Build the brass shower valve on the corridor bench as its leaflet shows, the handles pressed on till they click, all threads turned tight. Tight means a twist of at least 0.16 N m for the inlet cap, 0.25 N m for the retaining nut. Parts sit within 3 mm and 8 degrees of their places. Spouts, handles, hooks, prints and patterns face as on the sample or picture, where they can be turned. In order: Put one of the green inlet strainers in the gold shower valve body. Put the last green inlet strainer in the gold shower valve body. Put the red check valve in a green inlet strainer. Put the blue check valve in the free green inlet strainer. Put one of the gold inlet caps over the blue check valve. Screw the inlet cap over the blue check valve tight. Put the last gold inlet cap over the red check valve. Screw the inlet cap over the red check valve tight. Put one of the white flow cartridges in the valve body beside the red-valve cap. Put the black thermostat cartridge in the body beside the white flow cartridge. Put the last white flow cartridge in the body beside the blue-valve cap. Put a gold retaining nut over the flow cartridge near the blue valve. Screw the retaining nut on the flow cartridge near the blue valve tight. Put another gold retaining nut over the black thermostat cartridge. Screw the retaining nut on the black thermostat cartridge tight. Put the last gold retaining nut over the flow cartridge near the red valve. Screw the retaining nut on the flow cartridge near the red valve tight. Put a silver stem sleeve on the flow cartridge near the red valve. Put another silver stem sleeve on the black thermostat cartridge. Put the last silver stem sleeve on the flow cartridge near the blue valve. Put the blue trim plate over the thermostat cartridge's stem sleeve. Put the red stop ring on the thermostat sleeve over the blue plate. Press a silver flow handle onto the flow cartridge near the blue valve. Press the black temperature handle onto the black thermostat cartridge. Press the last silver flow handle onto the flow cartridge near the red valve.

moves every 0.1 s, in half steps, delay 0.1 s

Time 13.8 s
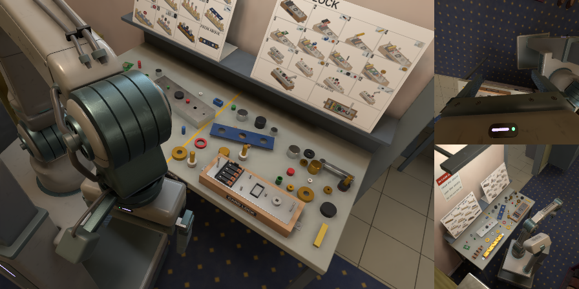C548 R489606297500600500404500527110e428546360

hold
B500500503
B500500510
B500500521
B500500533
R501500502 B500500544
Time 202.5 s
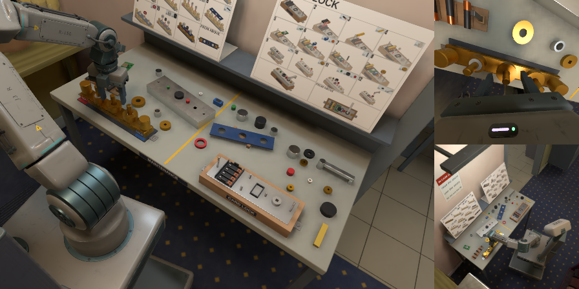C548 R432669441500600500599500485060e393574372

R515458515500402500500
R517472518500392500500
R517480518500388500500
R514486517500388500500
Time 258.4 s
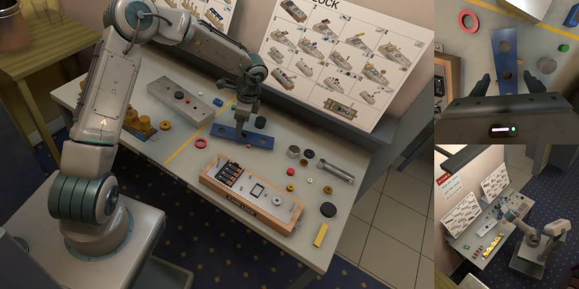C548 R540675426500600500521500598075e466576401

hold
hold
R500508500
R500518500
R502534499
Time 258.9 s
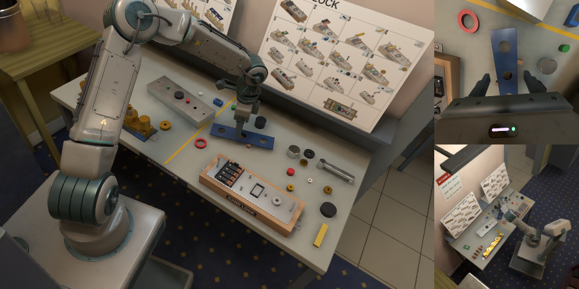C548 R540676426500600500521500598075e466576401

R502540499
R500536500
R500526500
R500514500
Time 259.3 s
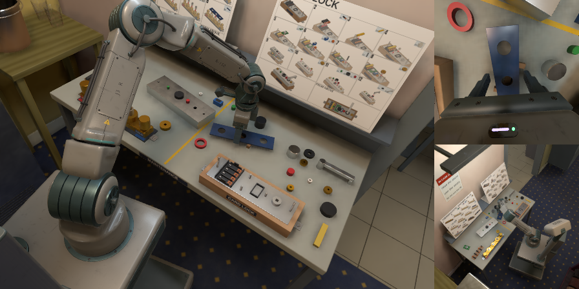C548 R540683426500600500521500598075e468579403

hold
hold
R499498498500500500460
R499498498500500500460
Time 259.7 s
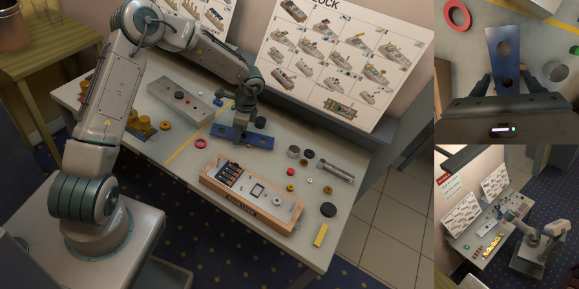C548 R540684426500600500521500598074e468580403

R500500500500500500460
R501500502500500500490
R500500500500500500490
R500500500500500500490
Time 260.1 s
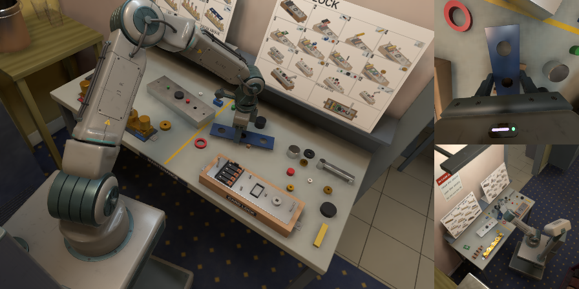C548 R540684426500600500521500598057e468580403

hold
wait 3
R500486500e494500501
R500468500
R499438498
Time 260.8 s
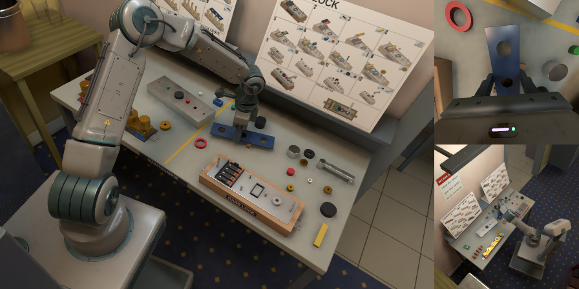C548 R540683426500600500521500598057e468580403

R493414499
R471400505500502500500
R442406511500506500500
R410434515500508500500e422458465
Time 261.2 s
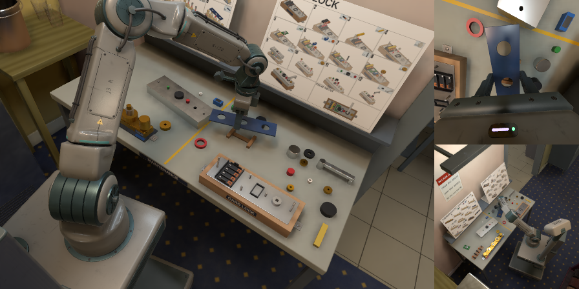C548 R536665427500600500522500597057e463573398

R389464518498510501500
R376488520498510501500
R375496518498510501500
R377500517500512500500
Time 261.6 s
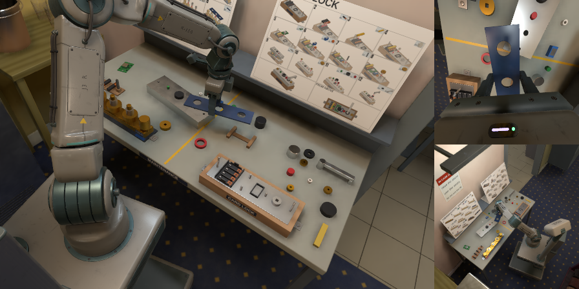C548 R513658430500600500529500596057e446565391

R377500517500512500500e423486464
R375500518500512500500
R374500519498510501500
R376500520498510501500
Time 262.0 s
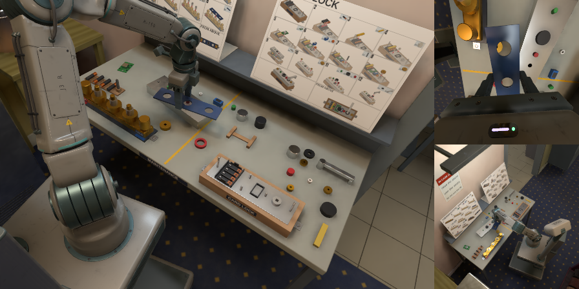C548 R488658434501600500537500593057e430562383

R376500520500510500500
R375498518501512502500e435504465
R375498518501512502500
R376500520500512500500
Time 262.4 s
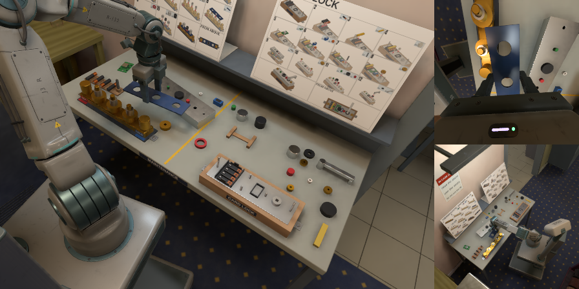C548 R462658438500600499544501590057e417561375

R376502520500510500500
R382506517498510501500
R392510516498510501500
R420520512500508500500
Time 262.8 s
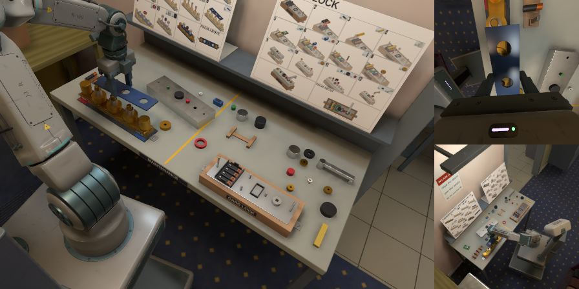C548 R437659442500600499551501586057e405564370

R450524509e470520500
R480518504501502502500e484514504
R494508501
hold
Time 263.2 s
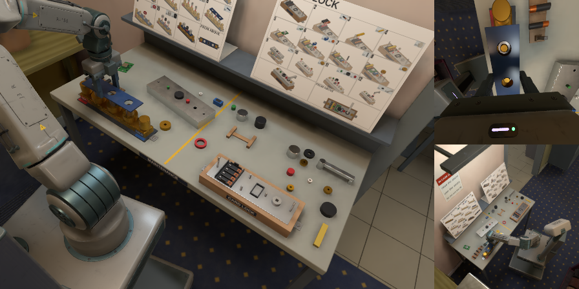C548 R428663443500600499554501584057e398568369

hold
hold
R501504502496500502500
R501508502491500505500
R503516501487500509500
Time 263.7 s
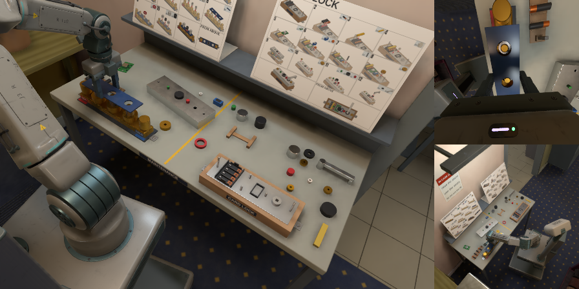C548 R428663443500600498554502584057e398569370

R503520501485500510500
R503518501487500509500
R500514500491500505500
R499508498
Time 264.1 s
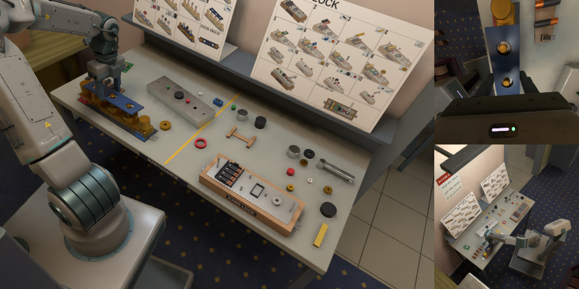C548 R428667443493599489554513583057e400571377

R498506496
R496504497
R498502496504500498500
R501502497511500494500
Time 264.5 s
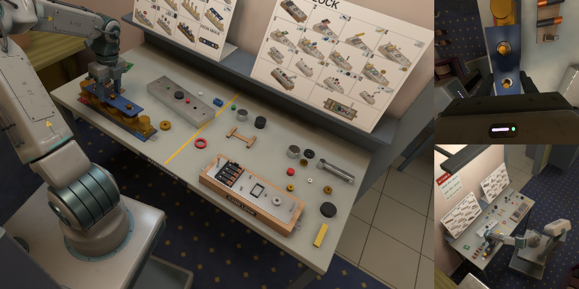C548 R428669443493599487553515583057e400572378

R502502499516500491500
R500504500515500490500
R501504502511500492500
R501502502506500494500
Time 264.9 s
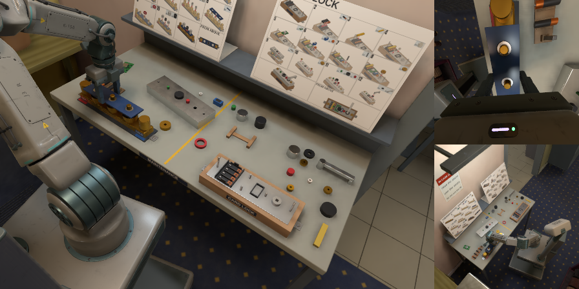C548 R428669443498600496554505584057e398570373

hold
hold
hold
R502504499
R500510500
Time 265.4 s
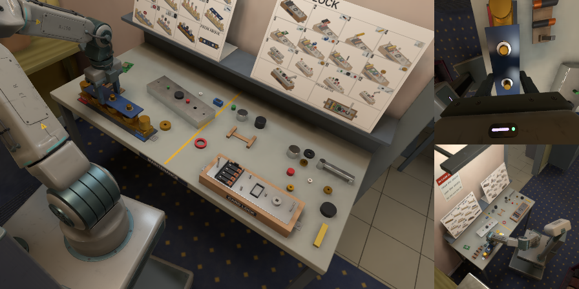C548 R428670443500600499554501584057e397570372

R500512500
R500512500
R500510500
R500512500
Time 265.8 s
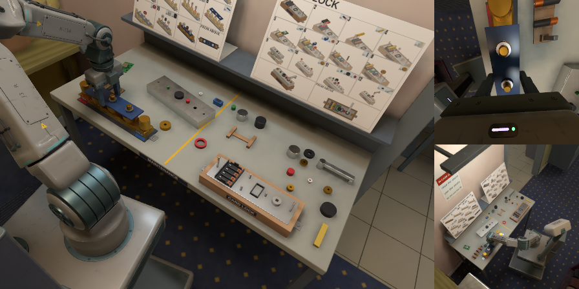C548 R428672443500600499554501584057e397571373

R500510500
hold
hold
R500500500
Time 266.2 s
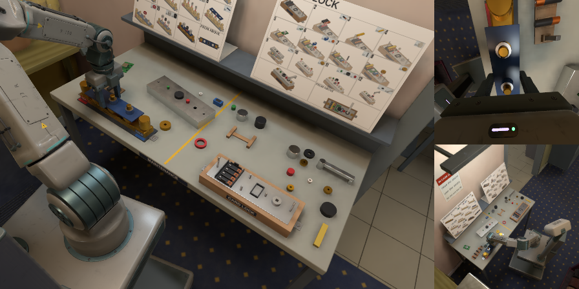C548 R428674443500600499554501584057e397572374

hold
hold
hold
R500500500500500500517
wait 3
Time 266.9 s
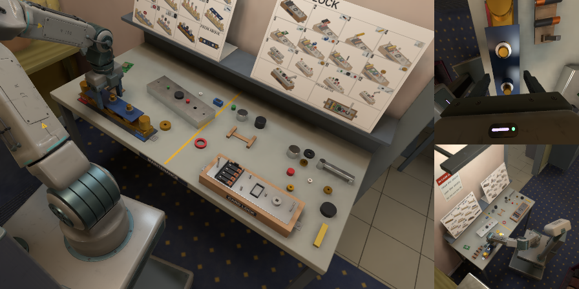C548 R428674443500600499554501584074e397572374

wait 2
R502486499
R506468499500498500500
R523440492500486500500
R548426483500472500496
R584438470500454500500
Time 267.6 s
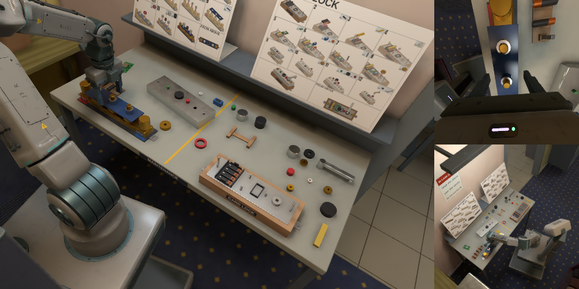C548 R430667442500600499551501586074e399569371

R610466460500440500495
R626488456500430500500e586456491
R630496454500428500497
R630498454500428500500
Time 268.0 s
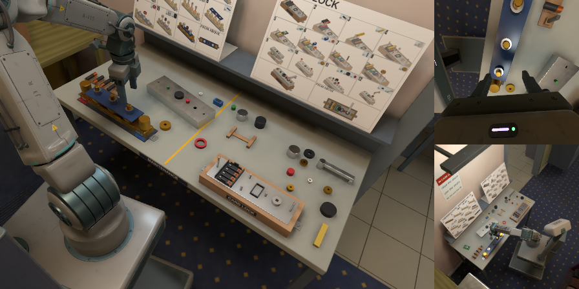C548 R450659435500600499514501599068e415558367

R628500455500426500500
R628500455500426500500
R628500455499426498495
R628504455499428498500e562498514
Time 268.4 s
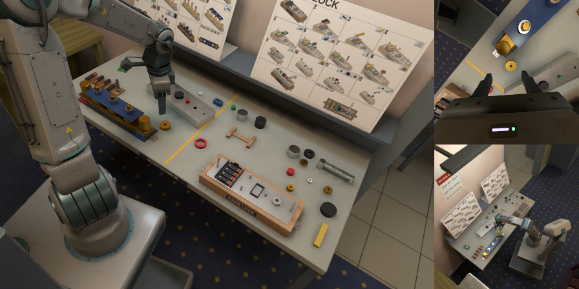C548 R476659426500600500462500593065e434552366

R624514455500430500500e557506526
R607540462500438500500
R586566469500452500500
R549574482499472498500
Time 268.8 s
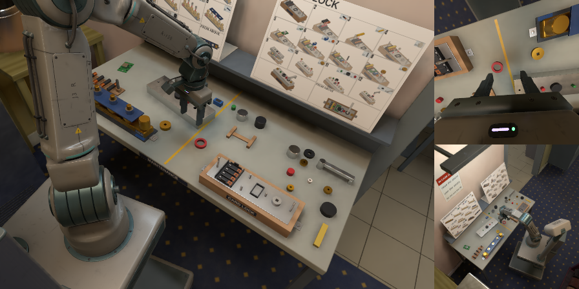C548 R501662417499600500424500565060e446553371

R521562493499488498500
R504534498
R500512500
R500502500
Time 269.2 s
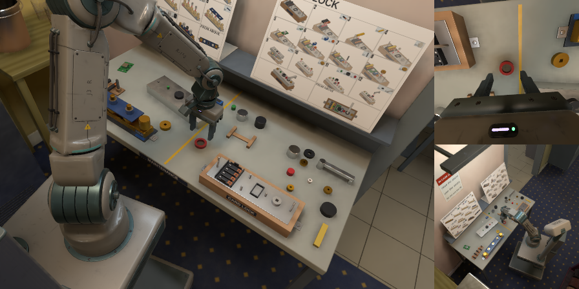C548 R508674415500600499416500554060e452558379

hold
hold
hold
R500506500
R500514500
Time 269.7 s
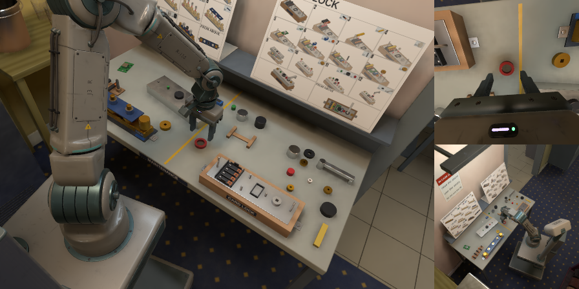C548 R508675415500600499416500554060e452558380

R500526500
R500536500
R500542500
R500540500
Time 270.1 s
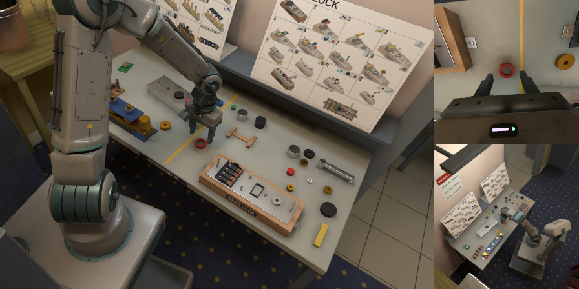C548 R508680415500600499416500554060e453560383

R500530500
R500520500
R500510500
hold
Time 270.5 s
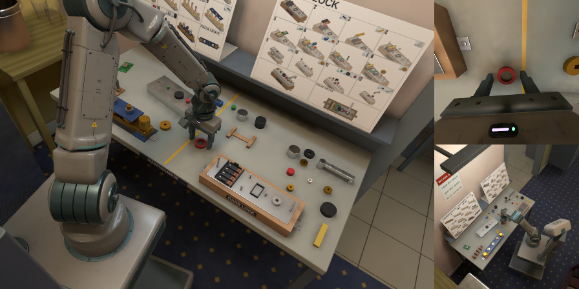C548 R508686415500600499416500554060e456562387

hold
R500500500500500500460
R500500500500500500460
R500500500500500500460
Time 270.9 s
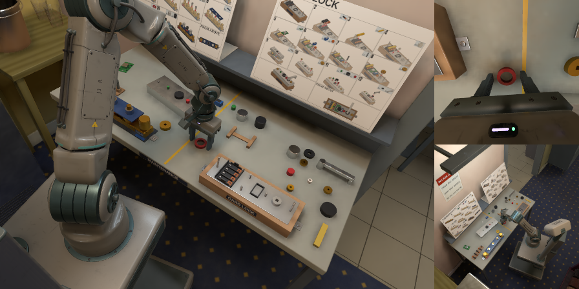C548 R508687415500600499416500554046e456563387

R500500500500500500490
R500500500500500500490
R500500500500500500490
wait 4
R500484500
R500464500e483486482
R496430502e473472463
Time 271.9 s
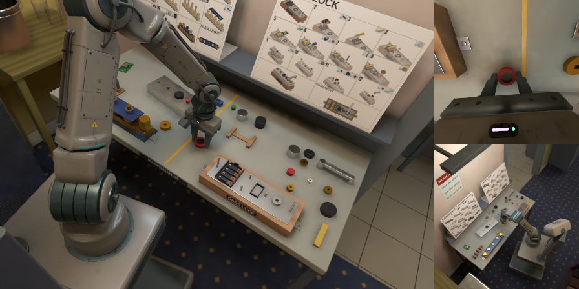C548 R508685415500600499416500554041e456562386

R487406505e465462441
R466392512e460456424
R440396519e460460419
R410426531e460470431
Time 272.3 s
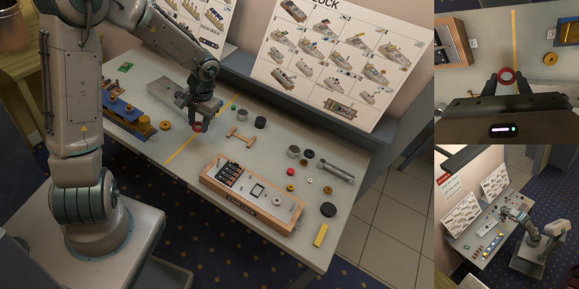C548 R503666416500600500416500554041e449555375

R389460538e461482450
R375486543e462492468
R371496544e463496482
R371502544e460500490
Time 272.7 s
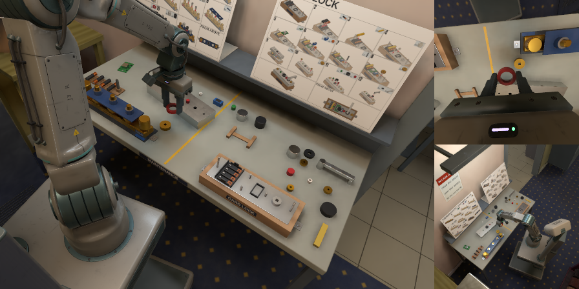C548 R480658424501600499416501554041e441551364

R371502544e460504497
R371500544e457508501
R373500543e454512507
R377504542e450516514
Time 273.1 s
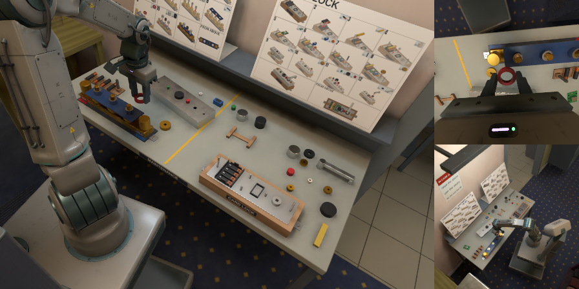C548 R454658433501600499416501554041e432551363

R385510540e450518516
R413520529e458518519
R446526518
R477520508
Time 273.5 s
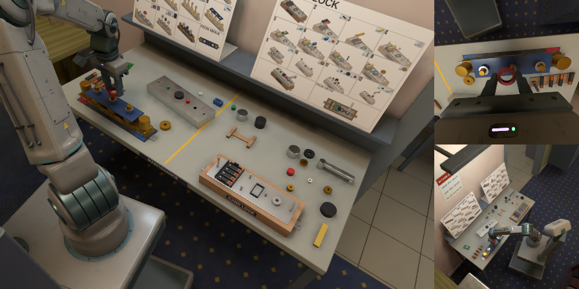C548 R433661440501600499416501554041e422555366

hold
hold
R502500499
hold
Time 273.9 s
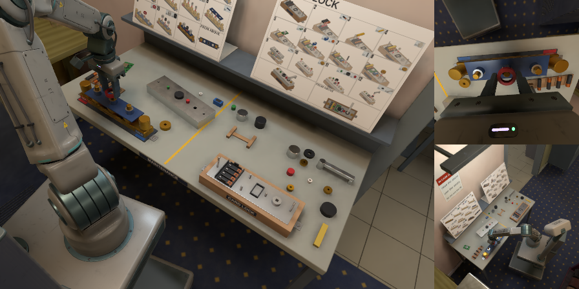C548 R431663441500600499416501554041e420556368

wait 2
R500506500496500497500
R501512502493500495500
R499518503488500491500
R500522500487500489500
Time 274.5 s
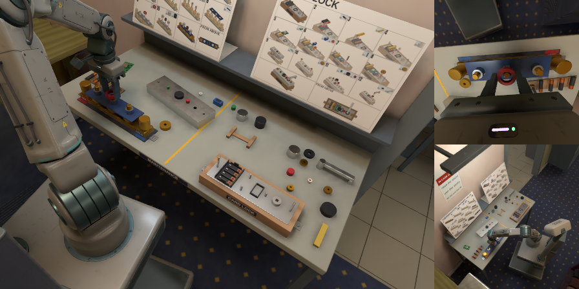C548 R431664441503600496416504554041e419558369

R500518500491500491500
R502514499
R504506498
R503504496
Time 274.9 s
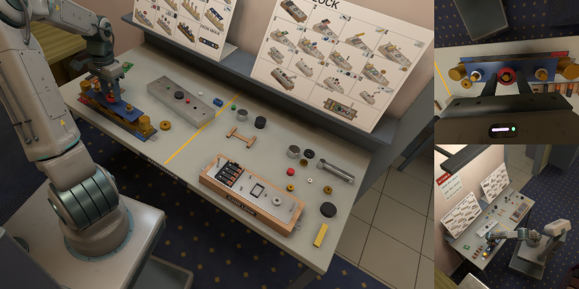C548 R431668441507599490416512554041e415561374

R503502496505500504500
R503504496512500509500
R502504499513500511500
R500504500511500508500
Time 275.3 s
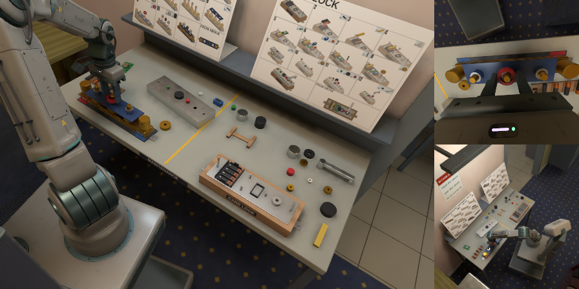C548 R432668440503600496416505554041e417560372

R500504500506500503500
hold
hold
R500508500
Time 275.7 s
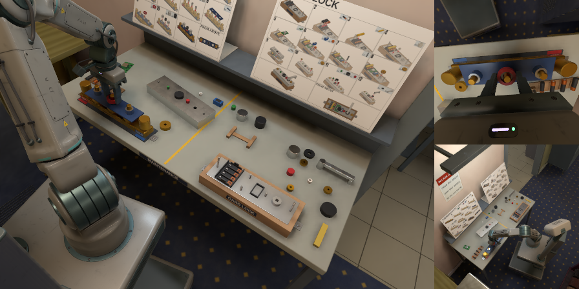C548 R431669441500600500416500554041e419558371

R500514500500500500500
R500518500
R500518500
R500518500
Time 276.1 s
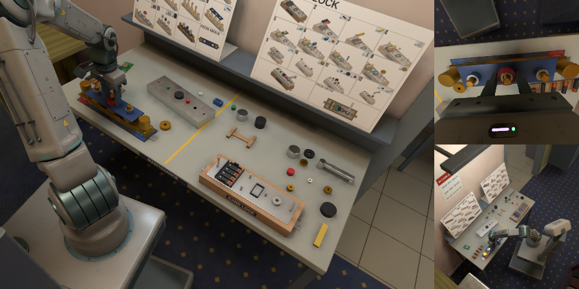C548 R431671441500600500416500554041e419559372

R500516500
R500512500
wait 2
R500506500
R500502500500500500517
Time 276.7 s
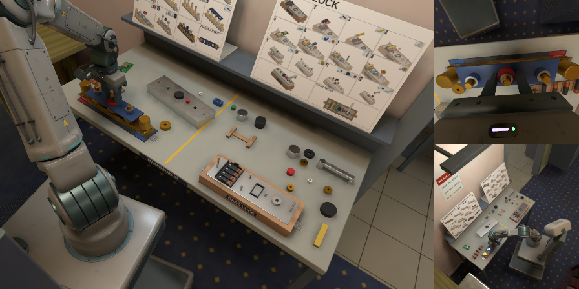C548 R431672441500600500416500554041e419559373

hold
hold
hold
hold
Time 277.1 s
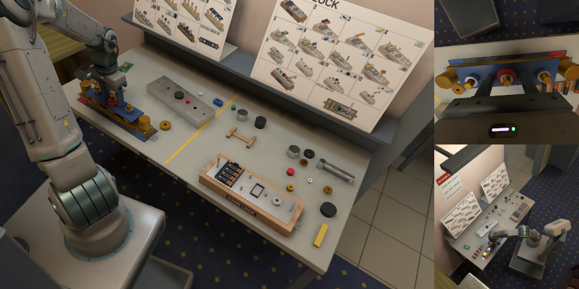C548 R431672441500600500416500554058e419559372

hold
R500486500
R504468500
R523446496
R548434492e530476467
R583446484
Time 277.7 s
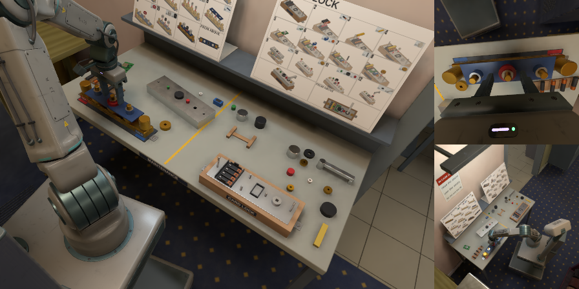C548 R433666440500600500416500554058e421557369

R609468479
R626488476
R628496475
R625500475
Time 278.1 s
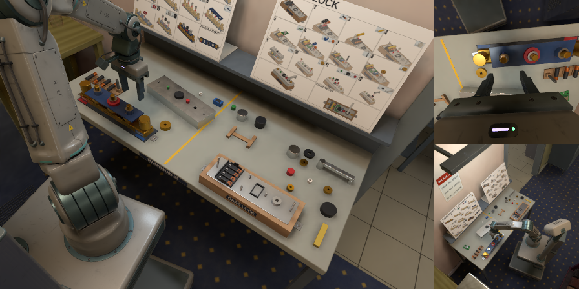C548 R453658437500600500416500554058e430553366

R626500476e534504520
R626502476e533508527
R626502476e536510533
R626500476
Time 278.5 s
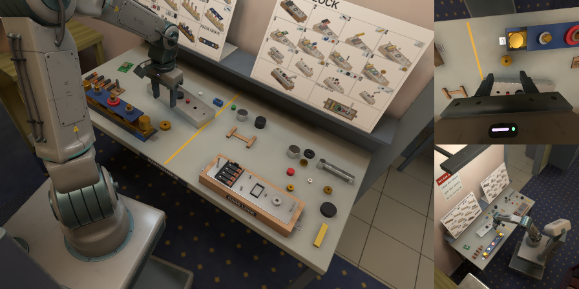C548 R479659432500600500416500554058e438553369

R626500476
R626500476
R626500476
R626500476
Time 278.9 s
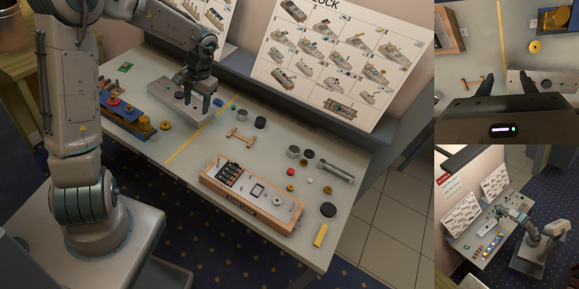C548 R505659427500600500416500554058e448556376

R626500476e562530541
R628500475e568536540
R626500476e575538536
R626500476
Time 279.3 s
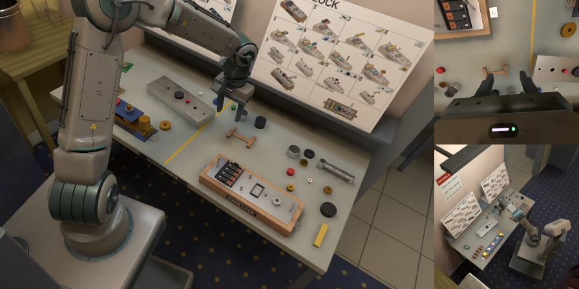C548 R531659422500600500416500554058e461562385

R626500476
R626500476
R626502476
R625506475
